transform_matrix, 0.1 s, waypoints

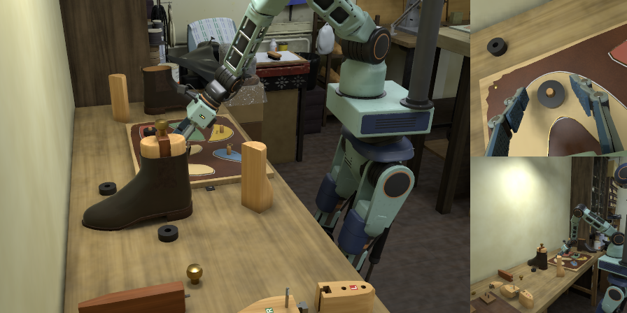R 616 6 68, 66 0 -75, 0 -100 0, 72. Base. Camera 607 1340 658, -13 -90 -42, -99 14 0
matrix: 0.749 -0.005 0.662 0.616 -0.006 -1.000 -0.001 0.006 0.662 -0.003 -0.749 0.068; gripper: 0.072
base: 0.000 0.000 0.000

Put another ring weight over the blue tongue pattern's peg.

matrix: 0.747 -0.005 0.665 0.637 -0.005 -1.000 -0.002 0.023 0.665 -0.002 -0.747 0.096
